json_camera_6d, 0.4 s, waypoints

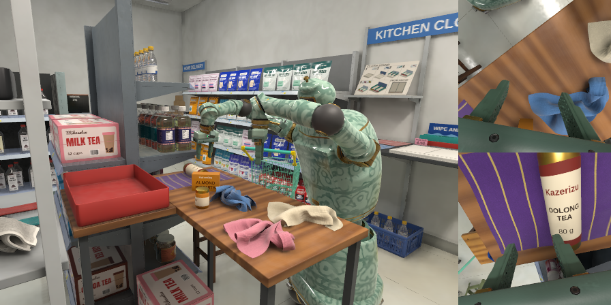R -119 15 1309, -12 93 34, -82 10 -57, 50. L 117 25 1068, -1 98 19, -23 18 -96, 70. Base. Camera 374, 2 -98 -20
{"right": {"position": [-0.119, 0.015, 1.309], "rotation": [0.565, 0.350, -0.747, -0.815, 0.102, -0.570], "gripper": 0.050}, "left": {"position": [0.117, 0.025, 1.068], "rotation": [0.974, 0.052, -0.222, -0.227, 0.182, -0.957], "gripper": 0.070}, "base": [0.000, 0.000, 0.000]}

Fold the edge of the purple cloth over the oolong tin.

{"right": {"position": [-0.107, 0.011, 1.347], "rotation": [0.574, 0.277, -0.771, -0.816, 0.105, -0.569], "gripper": 0.043}, "left": {"position": [0.074, 0.031, 1.145], "rotation": [0.877, 0.108, -0.469, -0.480, 0.159, -0.862], "gripper": 0.055}, "base": [0.000, 0.000, 0.000]}
